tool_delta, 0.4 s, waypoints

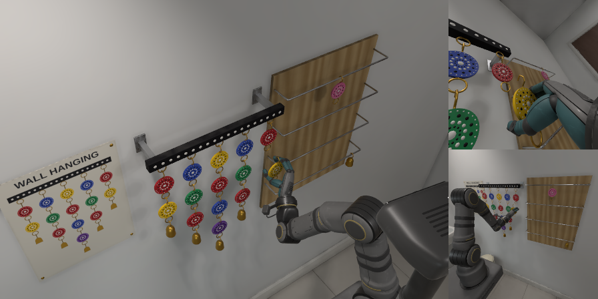R 153 1003 980, -55 0 84, 64 -65 42, 36, tips 13 12 104, 18 63 106, 3 58 105. Base. Camera 2167, 0 69 72, 100 -1 0

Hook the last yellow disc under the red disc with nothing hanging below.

R500502510499498500485t501504500i500496500m500500500 B500500500
